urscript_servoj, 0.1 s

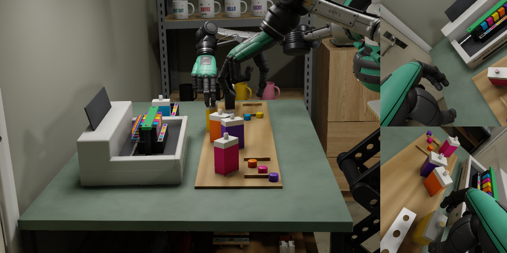R joints 70 46 -55 83 100 -82 -59, 538 -178 111, -1 -1 -100, 2 100 -1, 66, tips 15 6 124, 24 88 126, 7 87 125, -10 41 66, -22 39 60. L joints 106 90 -77 132 79 -78 44, 430 299 248, 0 0 -100, -100 0 0, 43, tips 15 -18 125, 24 -76 125, 6 -76 125, -10 -40 66, -21 -39 59. Torso joints 225. Base. Camera 433 1466 528, 10 -95 -29, -99 -9 -4
servoj([1.2301, 0.8000, -0.9528, 1.4448, 1.7525, -1.4395, -1.0265]) # right
rq_move(79) # right
set_thumb([0.015, 0.006, 0.124]) # right
set_index([0.024, 0.088, 0.126]) # right
set_middle([0.007, 0.087, 0.125]) # right
set_ring([-0.010, 0.041, 0.066]) # right
set_little([-0.022, 0.039, 0.060]) # right
servoj([1.8508, 1.5682, -1.3483, 2.3076, 1.3723, -1.3618, 0.7604]) # left
rq_move(141) # left
set_thumb([0.015, -0.018, 0.125]) # left
set_index([0.024, -0.076, 0.125]) # left
set_middle([0.006, -0.076, 0.125]) # left
set_ring([-0.010, -0.040, 0.066]) # left
set_little([-0.021, -0.039, 0.059]) # left
set_torso([0.225])
set_base([0.000, 0.000, 0.0000])

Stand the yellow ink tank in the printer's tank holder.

servoj([1.2022, 0.8002, -0.9565, 1.4430, 1.7419, -1.4156, -1.0445]) # right
rq_move(98) # right
set_thumb([0.015, 0.010, 0.124]) # right
set_index([0.024, 0.085, 0.126]) # right
set_middle([0.007, 0.082, 0.125]) # right
set_little([-0.022, 0.039, 0.059]) # right
rq_move(142) # left
set_index([0.023, -0.075, 0.125]) # left
set_base([0.000, 0.000, -0.0004])
